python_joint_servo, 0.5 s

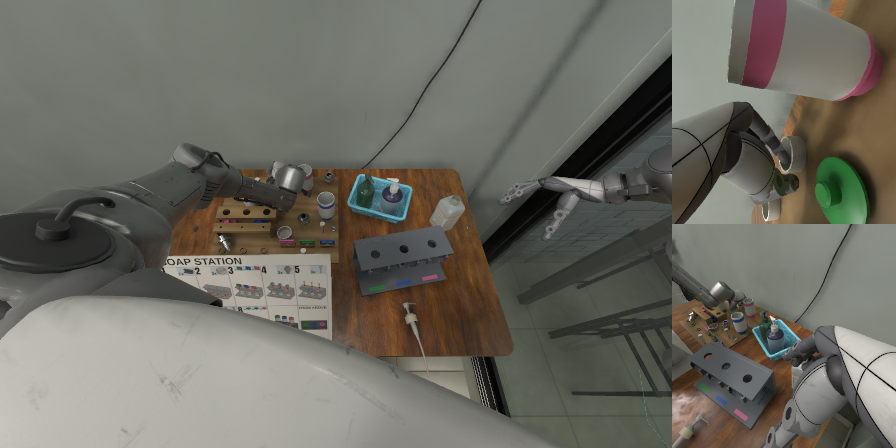R joints 42 53 -37 85 105 -72 -11, 619 -262 300, -47 33 -82, 68 73 -10, 104, tips 9 -10 133, 25 112 135, 6 113 135, -11 113 131. L joints 46 39 -100 51 20 -58 86, 658 508 39, -19 59 -79, -93 -35 -3, 8, tips 16 -34 134, 17 -67 135, 7 -48 80, -11 -44 72. Torso joints 912. Base. Head 22 58. Camera 121 25 846, 49 20 -85, 37 -93 0
right.servo_j([0.725, 0.933, -0.654, 1.476, 1.838, -1.252, -0.193])
right.gripper.move(0.104)
right.move_thumb(0.009, -0.010, 0.133)
right.move_index(0.025, 0.112, 0.135)
right.move_middle(0.006, 0.113, 0.135)
right.move_ring(-0.011, 0.113, 0.131)
left.servo_j([0.802, 0.673, -1.753, 0.894, 0.355, -1.011, 1.504])
left.gripper.move(0.008)
left.move_thumb(0.016, -0.034, 0.134)
left.move_index(0.017, -0.067, 0.135)
left.move_middle(0.007, -0.048, 0.080)
left.move_ring(-0.011, -0.044, 0.072)
torso.move(0.912)
base.move(0.000, 0.000, 0.000)
head.move(0.382, 1.014)

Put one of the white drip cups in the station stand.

right.move_middle(0.007, 0.113, 0.135)
left.servo_j([0.790, 0.652, -1.755, 0.851, 0.347, -0.988, 1.511])
left.move_thumb(0.016, -0.033, 0.135)
left.move_index(0.016, -0.068, 0.135)
left.move_middle(0.007, -0.047, 0.080)
